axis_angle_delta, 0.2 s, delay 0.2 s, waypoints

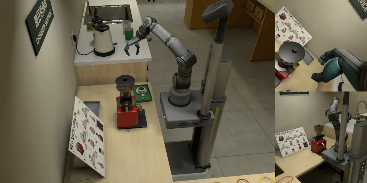R 358 -99 465, 0 -1 -100, 100 1 0, 37, tips 13 14 105, 20 64 106, 5 64 105. Base. Camera 433 1270 1252, -6 -78 -62, -100 8 -1

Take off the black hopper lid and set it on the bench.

position: 4.8 9.0 -5.1; rotation: 0.71 0.04 -0.71 0.6; gripper: 3.8; thumb: 0.0 -0.1 0.0; index: 0.0 0.0 0.0; middle: 0.0 0.0 0.0
base: 0.1 0.0 0.0
